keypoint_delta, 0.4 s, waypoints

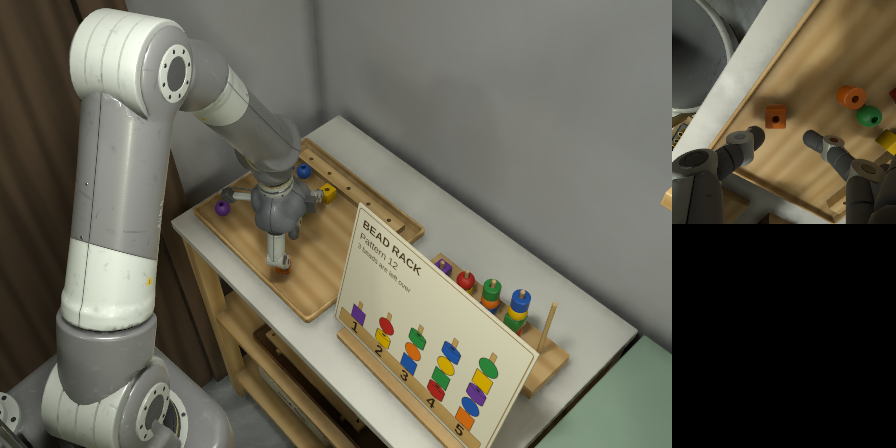R -137 1049 825, 2 100 5, 22 -6 97, 44, tips 0 -35 176, 30 124 157, 0 33 178, -30 122 160. Base. Camera 1116, -4 77 64, 100 5 0

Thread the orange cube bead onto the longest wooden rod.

R487503494499499494498500503t500500500i500500500m500500500r500504496 B500500500
